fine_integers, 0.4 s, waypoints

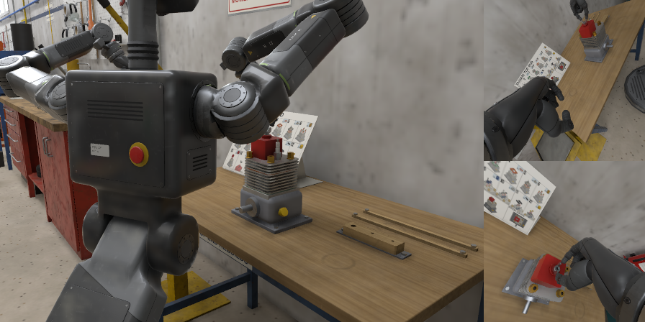R 409 -120 1051, 0 0 -100, 84 -54 0, 14, tips 15 27 125, 16 67 125, 6 43 74, -10 40 66, -21 39 60. L 412 362 1113, 0 0 -100, -50 87 0, 12, tips 17 -28 106, 17 -67 108, 6 -43 74, -10 -40 66, -21 -39 59. Base. Camera -688 -572 1233, 87 42 -24, 44 -90 -1
40944,-12017,105067,27593,15012,-27,1364,1460,2657,12458,1559,6742,12510,630,4300,7370,-977,3960,6596,-2128,3890,5978,41224,36184,111332,8104,-30321,-67,1223,1717,-2765,10608,1721,-6680,10796,626,-4297,7368,-1010,-4013,6601,-2127,-3930,5924,0,0,0

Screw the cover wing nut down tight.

40905,-12099,104743,18804,25216,12,989,1461,3157,12459,1459,6541,12510,613,4330,7336,-977,4060,6596,-2132,3941,5898,41199,36228,111334,8110,-30331,-82,1231,1712,-2761,10608,1746,-6608,10788,626,-4336,7337,-1016,-4060,6531,-2132,-3973,5894,-5,-4,-2
